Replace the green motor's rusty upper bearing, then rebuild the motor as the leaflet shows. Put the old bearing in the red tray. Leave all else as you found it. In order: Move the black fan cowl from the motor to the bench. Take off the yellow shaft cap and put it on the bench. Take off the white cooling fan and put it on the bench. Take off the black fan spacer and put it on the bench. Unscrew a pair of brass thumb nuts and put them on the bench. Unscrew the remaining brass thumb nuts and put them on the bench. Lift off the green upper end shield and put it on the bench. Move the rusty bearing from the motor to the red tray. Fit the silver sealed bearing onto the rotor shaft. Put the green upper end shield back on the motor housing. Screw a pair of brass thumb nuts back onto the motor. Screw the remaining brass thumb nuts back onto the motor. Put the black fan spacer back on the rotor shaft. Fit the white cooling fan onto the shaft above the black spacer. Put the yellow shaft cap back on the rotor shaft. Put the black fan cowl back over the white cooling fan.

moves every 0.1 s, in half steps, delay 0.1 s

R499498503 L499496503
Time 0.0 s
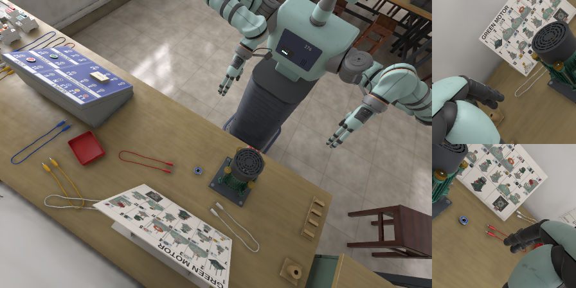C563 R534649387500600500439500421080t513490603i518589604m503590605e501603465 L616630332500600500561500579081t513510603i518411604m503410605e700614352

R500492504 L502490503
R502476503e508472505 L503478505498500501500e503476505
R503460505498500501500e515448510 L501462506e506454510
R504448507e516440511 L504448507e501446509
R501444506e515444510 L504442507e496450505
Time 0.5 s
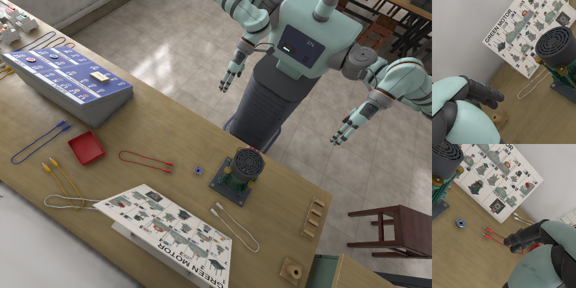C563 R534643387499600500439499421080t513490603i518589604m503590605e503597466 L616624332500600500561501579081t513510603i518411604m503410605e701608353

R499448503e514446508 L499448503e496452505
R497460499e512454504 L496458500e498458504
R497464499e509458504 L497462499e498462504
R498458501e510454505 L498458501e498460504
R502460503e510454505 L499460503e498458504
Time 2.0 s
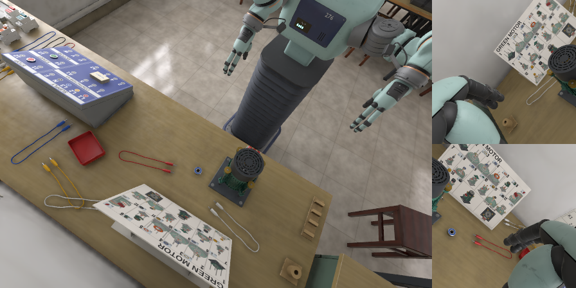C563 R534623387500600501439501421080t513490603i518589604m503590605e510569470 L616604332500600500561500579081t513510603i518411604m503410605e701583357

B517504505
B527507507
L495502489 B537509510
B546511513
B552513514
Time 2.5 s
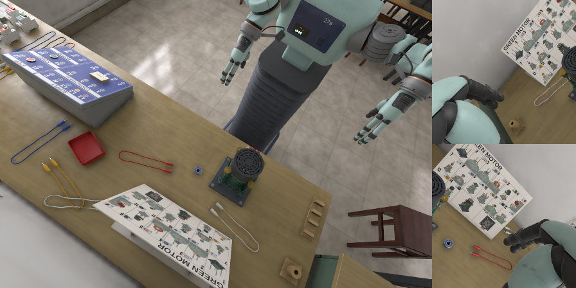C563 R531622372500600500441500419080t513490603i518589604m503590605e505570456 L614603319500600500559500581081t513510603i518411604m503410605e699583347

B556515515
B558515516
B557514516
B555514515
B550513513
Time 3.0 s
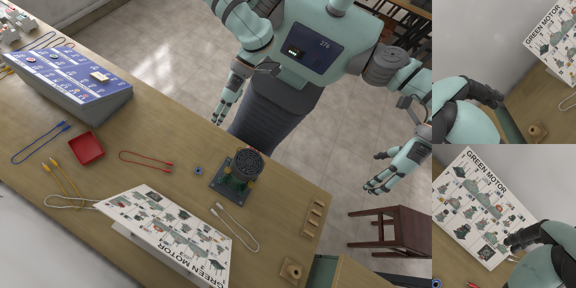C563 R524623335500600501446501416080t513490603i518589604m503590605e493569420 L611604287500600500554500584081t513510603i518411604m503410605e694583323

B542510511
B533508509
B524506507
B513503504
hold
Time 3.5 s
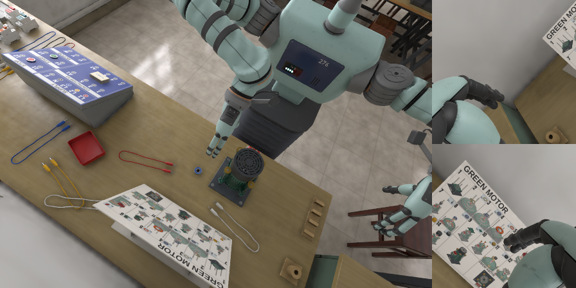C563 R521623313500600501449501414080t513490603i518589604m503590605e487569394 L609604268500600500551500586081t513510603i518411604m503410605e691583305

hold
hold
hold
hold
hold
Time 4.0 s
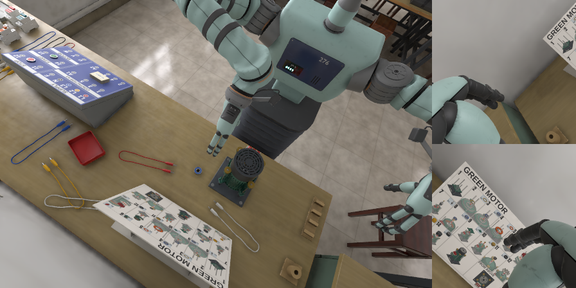C563 R521622314500600500449500414080t513490603i518589604m503590605e486569393 L610603270500600500551500586081t513510603i518411604m503410605e691583304

hold
hold
hold
R501498506 L500496504
R508504502500502493500
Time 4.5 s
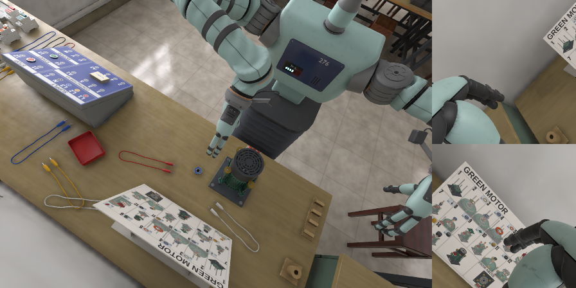C563 R521622314500600500449500414080t513490603i518589604m503590605e486569393 L610603269500600500551500586081t513510603i518411604m503410605e691583304

R522512501501504483500e500508493
R537520503504508472500e501510490
R555524506506512459500e501516486
R572526510508518448500e500520484
R586528515513526436500e499526482
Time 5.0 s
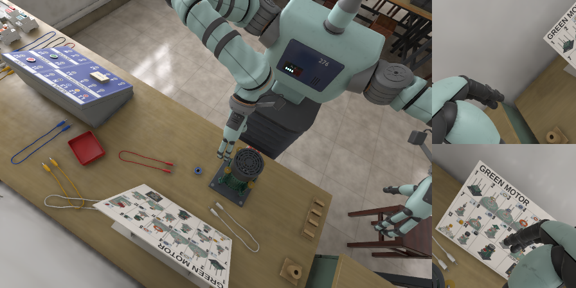C563 R533628314526596503445518419080t513490603i518589604m503590605e486572391 L609603269500600500551500586081t513510603i518411604m503410605e691583304

R601524516520534425500e498532480
R611514517528542415500e498538478
R615502517537550407500e498544478
R614486515550558402500e500550477
R608472509564566398500e500554477
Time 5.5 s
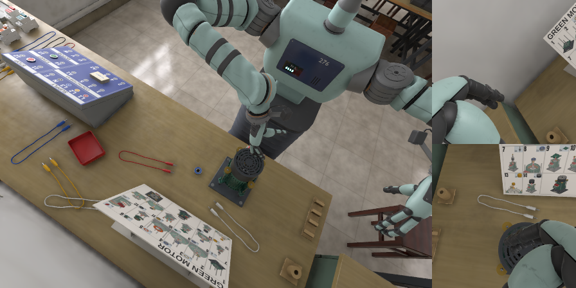C563 R564631318587549499456577455080t513490603i518589604m503590605e487580385 L609604269500600500551500586081t513510603i518411604m503410605e691583304

R597460498577572395500e501556478
R579454487592574393500e502562480
R557450475602574391500e501564486
R532452460611574393500e503562486
R507458449612570395500e502560492
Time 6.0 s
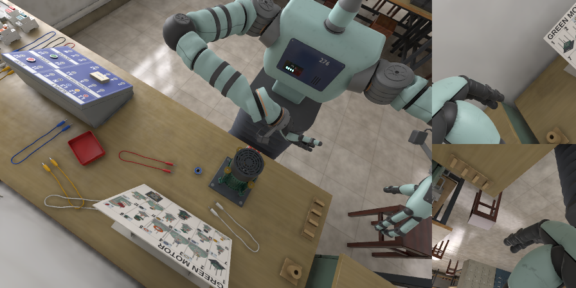C563 R586617312578482440546581536080t513490603i518589604m503590605e488594379 L610603269500600500551500586081t513510603i518411604m503410605e691583304

R481468441608570400500
R458482439601570408500
R444502445595570417500
R434520456590570425500
R429536471586570434500e497522507
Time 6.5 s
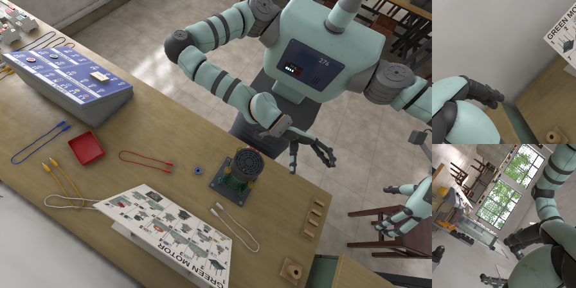C563 R575615294517524404596475511080t513490603i518589604m503590605e488604378 L609603269500600500551500586081t513510603i518411604m503410605e691583304

R433548489581566444500e497520507
R440558508577560453500e495516508
R448562527574556460500e496510505
R458560539569550467500e498506504
R465552547563544476500e498504504
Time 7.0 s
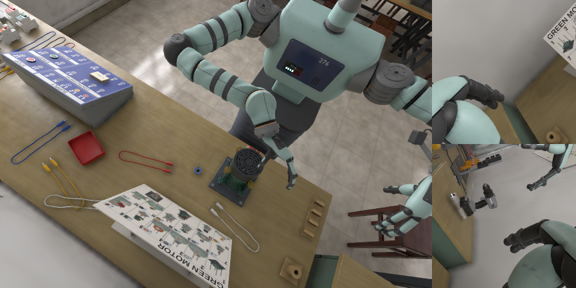C563 R558633295496583445560457432080t513490603i518589604m503590605e487609380 L609604269500600500551500586081t513510603i518411604m503410605e691583304

R473542552555536483500e499502503
R480538552548530487500e498504504
R484528547541526491500e500502500
R485520542535520495500e500502500
R489512532527514498500
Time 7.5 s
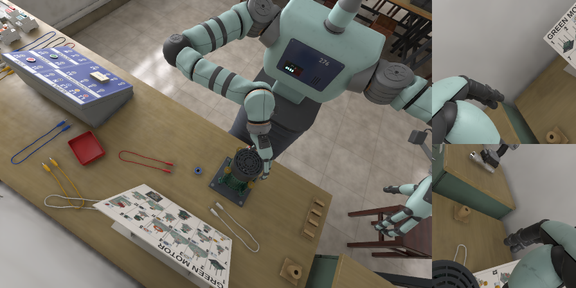C563 R552645309499599489530490405080t513490603i518589604m503590605e486611381 L609603269500600500551500586081t513510603i518411604m503410605e691583304

R493506523518508499500e500500500
R497502514509504499500
R500498507
hold
hold
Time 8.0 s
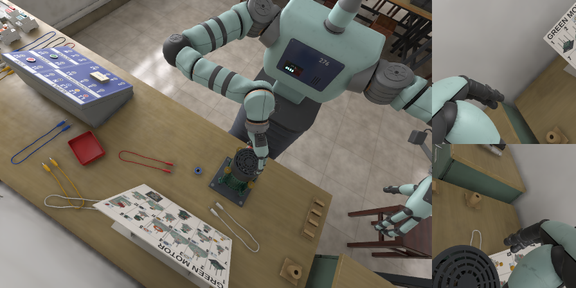C563 R551646314500600500525500403080t513490603i518589604m503590605e486611381 L609603269500600500551500586081t513510603i518411604m503410605e691583304

hold
hold
R499496503
R499494505
hold
R499496503
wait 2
L492496521500508500500
L481496542500516500500
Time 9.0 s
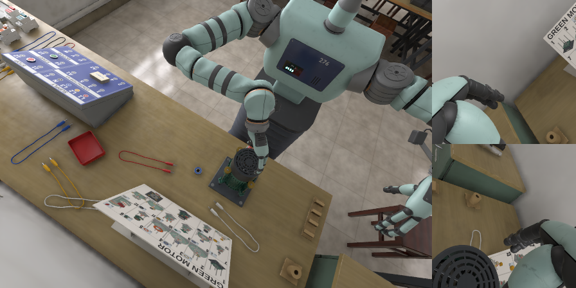C563 R551646314500600500525500403080t513490603i518589604m503590605e486610381 L609603269500600500551500586081t513510603i518411604m503410605e691583304

L472498559500524500500
L466504572500530500500
L464518576500534500500
L465532573500536500500
L470548563502536499500
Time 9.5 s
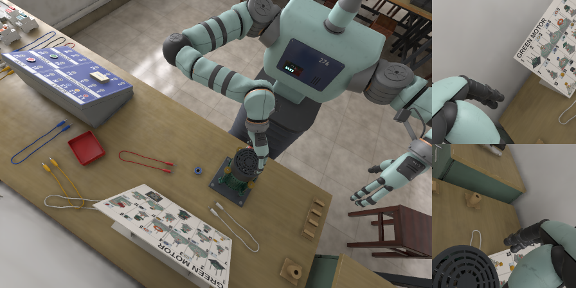C563 R551646314500600500525500403080t513490603i518589604m503590605e486610381 L602606285500600499570500571081t513510603i518411604m503410605e689584303

L475564555503536501500
L481574542501536502500
L488578531500536500500
L492578521500534500500
L494572513501530502500
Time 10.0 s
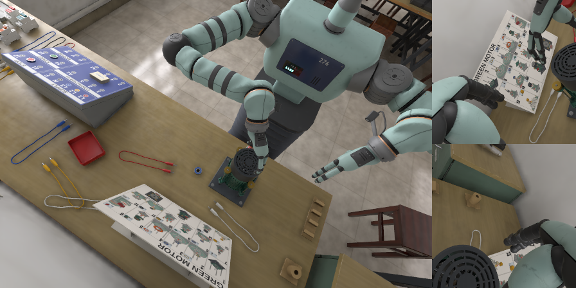C563 R551646314500600500525500403080t513490603i518589604m503590605e486610381 L596624298500600500590500543081t513510603i518411604m503410605e689593301

L498558508501524502500
L500540504500516500500
L500518504500508500500
hold
hold
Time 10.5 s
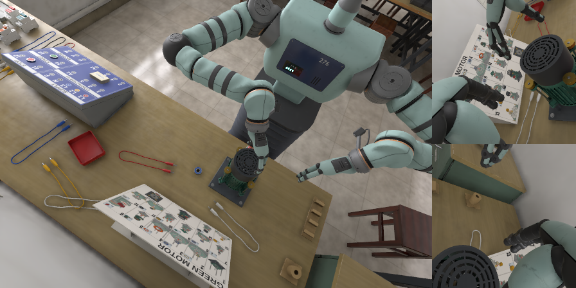C563 R551646314500600500525500403080t513490603i518589604m503590605e486610381 L595639299500600500597500525081t513510603i518411604m503410605e691602301

hold
hold
L499496503
L498494504
hold
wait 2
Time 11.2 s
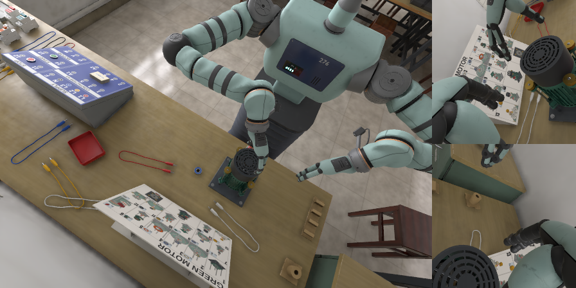C563 R551646314500600500525500403080t513489603i518589604m503590605e486610381 L595638299500600500597500525081t513510603i518411604m503410605e691602301

Rt500499500i500501500
Rt500494498i500507497m500504498
Rt500487493i500514492m500511494
Rt499483489i500519487m500516489
Rt499485488i500515488m500515489
Rm500511491
hold
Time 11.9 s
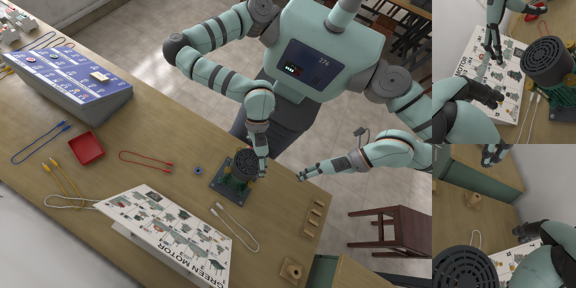C563 R551646314500600500525500403080t512471592i518608594m503607594e486610381 L595638299500600500597500525081t513510603i518411604m503410605e691602301

Rt501498498
hold
hold
Li501500500
Lm501500500
Li502500500m502500500
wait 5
R500522507t500502502i500499500
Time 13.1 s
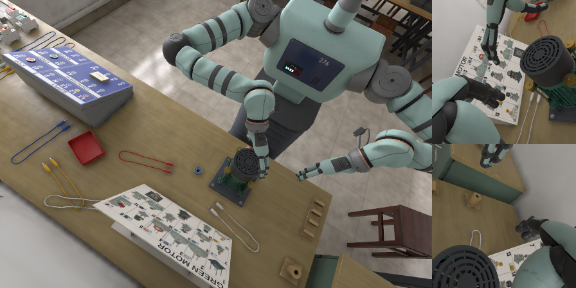C563 R551646314500600500525500403080t513469589i518610590m503611591e486610381 L595638299500600500597500525081t513510603i520411604m505411605e691602301

R500548512t500509506i500493504m500496502
R500556512t500502502i500498502m500498502
R499554510t500507505i500495504m500497502
R499542505t501521511i499486507m500492504
R501530502t500501500i500499501m500499501
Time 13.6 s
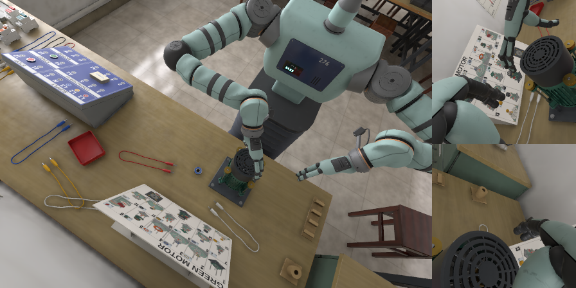C563 R551658315500600500525500403080t513474593i518606593m503608592e486618383 L595638299500600500597500525081t513510603i520411604m505411605e691602301

R501520502t500510504i500493503m500495502
R500512504t500488492i501507496m500503499
R499504503t500489493i500507496m500503499
Rt500488493i501507496
Rt500496498i500502499
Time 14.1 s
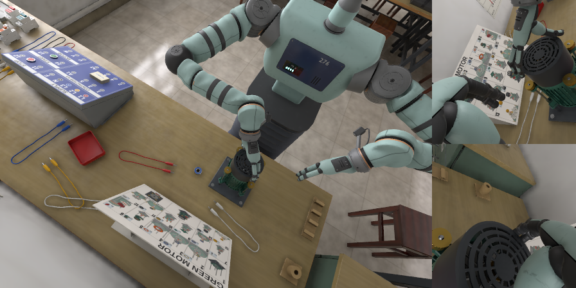C563 R551663316500600501525501403080t513474593i518606593m503606594e487622384 L595638299500600500597500525081t513510603i520411604m505411605e691602301

Rt499501501i500499501
Rt500502501i500496503m500498502
Rt500504503i500493505m500495504
Rt501504503
Rt500504503i500494504m500495504
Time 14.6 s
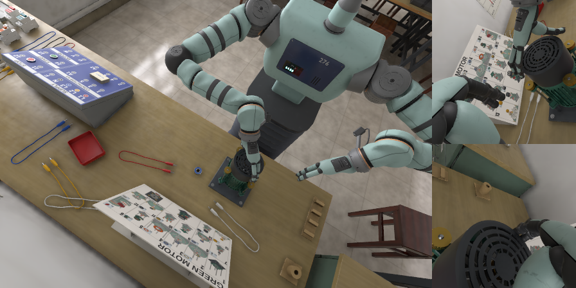C563 R551663315500600500525500403080t512471592i518605594m503605595e487622384 L595638299500600500597500525081t513510603i520411604m505411605e691602301

Rt500503502i499500500m500495504
Rt500503502i500500499m500495504
Rt500503502m500496502
Rt500504503m500499500
Rt500504502i500501499
Rt500503502i500502499
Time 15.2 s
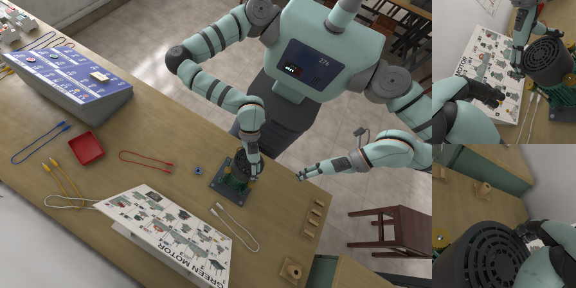C563 R551663315500600500525500403080t513479598i518603595m503601600e487622384 L595638299500600500597500525081t513510603i520411604m505411605e691602301

Rt500503502i500502499m500498501
Rt500512504i499493503m500492502
Rt501528507i499483507m500486503
Rt503541505i499476508m500480503
hold
Rt502538505
Ri500478507m501480503
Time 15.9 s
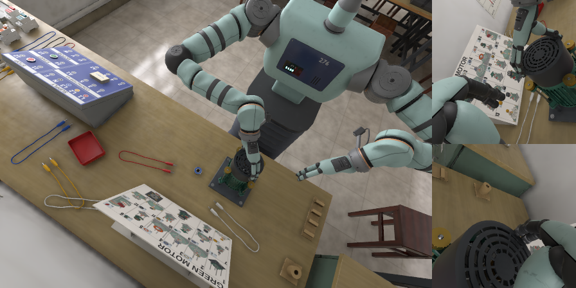C563 R551663316500600500525500403080t513486600i518601596m502600600e486622384 L595638299500600500597500525081t513510603i520411604m505411605e691602301

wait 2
R501496502
R501494502
R501492502
R502490503
R502490503
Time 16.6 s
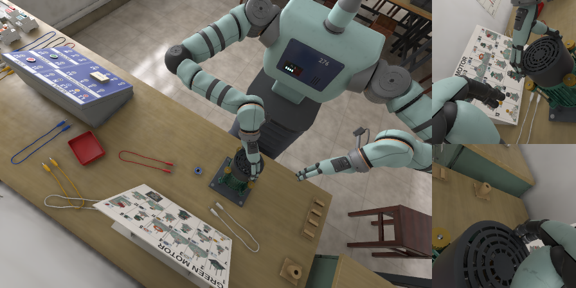C563 R551663315500600500525500403080t513486601i518600596m503599600e486622384 L594638299500600500597500525081t513510603i520411604m505411605e691602301

R501488502
Rt500536504i499478507m501479503
R500490504
R500494504
R499494503
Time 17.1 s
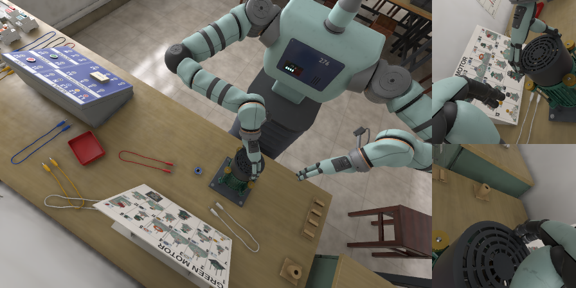C563 R551661316500600500525500403080t513486601i518600596m503599600e486621384 L595638299499600500597501525081t513510603i520411604m505411605e691602301

R498492501
R499490503
R500488504
R502484503
R501478502
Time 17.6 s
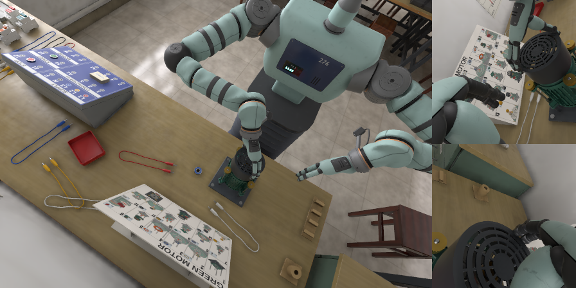C563 R551659316500600500525500403080t513486601i518600596m503599600e486620384 L595638299500600500597500525081t513510603i520411604m505411605e691602301

R499472503
R499466503
R499460503t500535504i498478506m502479503
R499456503
R494456506
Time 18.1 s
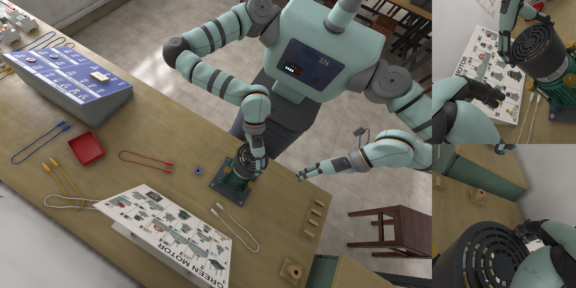C563 R551651315500600500525500403080t512486601i518600596m503599600e485614383 L595638299500600500597500525081t513510603i520411604m505411605e691602301

R475466517
R454478528
R435488539
R421494548
R416498551t501534504m501478503
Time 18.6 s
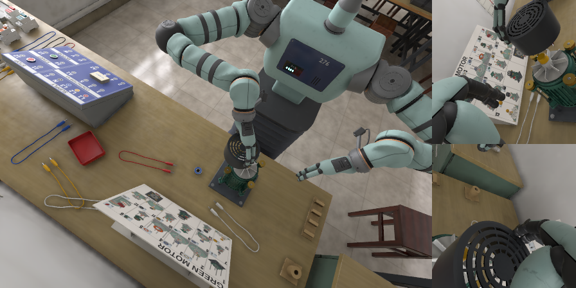C563 R539645322500600500525500403080t512486601i518600596m504599600e479609392 L595638299499600500597501525081t513510603i520411604m505411605e691602301

R412498551e470498598
R412502551
R413506550
R415516549
R417526548
